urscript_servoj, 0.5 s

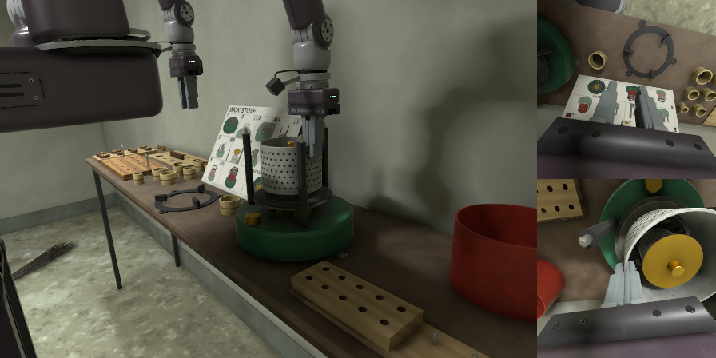R joints -8 26 48 78 1 28 3, 442 -132 206, -1 0 -100, -9 100 0, 4. L joints 14 23 9 126 0 21 -14, 362 266 299, 1 0 -100, -1 100 0, 30. Torso joints 878. Base. Camera -36 -625 352, 57 77 -28, 80 -60 -6
servoj([-0.1448, 0.4485, 0.8437, 1.3692, 0.0097, 0.4912, 0.0473]) # right
rq_move(245) # right
servoj([0.2507, 0.4062, 0.1574, 2.2037, 0.0072, 0.3673, -0.2492]) # left
rq_move(174) # left
set_torso([0.878])
set_base([0.000, 0.000, 0.0000])

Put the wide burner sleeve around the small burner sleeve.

servoj([-0.1405, 0.4790, 0.8554, 1.3546, 0.0242, 0.4598, 0.0290]) # right
rq_move(255) # right
set_base([0.000, 0.000, 0.0003])
